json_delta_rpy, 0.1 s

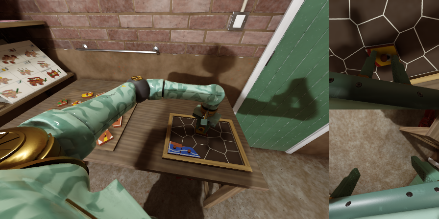R 402 -364 1000, 1 1 -100, 42 91 1, 110. L 570 111 837, 0 0 -100, 7 100 0, 32. Base. Head 37 42. Camera 173 50 1287, 59 45 -67, 60 -80 0

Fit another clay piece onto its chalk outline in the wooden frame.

{"left": {"position": {"x": 0.0, "y": -0.3, "z": 7.8}}}
